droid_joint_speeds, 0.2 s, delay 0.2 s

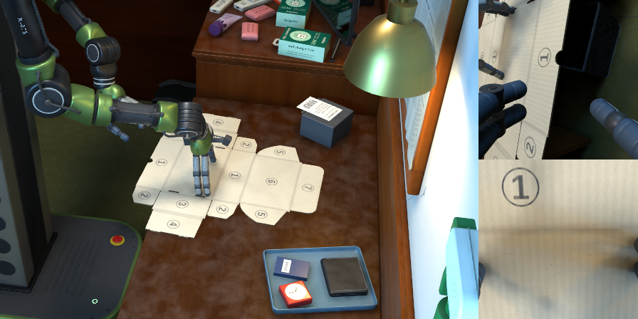R joints -19 2 75 40 -58 91, 475 -29 717, 19 -2 -98, -2 -100 1, 126, tips 0 -75 145, 12 74 147, -12 75 146. L joints -39 -41 108 15 -53 15, 242 81 758, 66 -40 -63, -69 -1 -72, 56, tips 0 37 145, 12 -36 147, -12 -36 147. Torso joints 686. Base. Camera 697 -1549 1955, -7 79 -61, 99 12 4

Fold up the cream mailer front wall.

[0.00, -0.08, 0.08, 0.02, -0.04, -0.11, 0.07, 0.000, 0.000, 0.000, 0.000, 0.000, 0.000, 0.000, 0.000, 0.000, 0.01, 0.00, 0.00, 0.00, 0.00, -0.01, 0.55, 0.000, 0.000, 0.000, 0.000, 0.000, 0.000, 0.000, 0.000, 0.000, 0.000, 0.000, 0.000, 0.00]
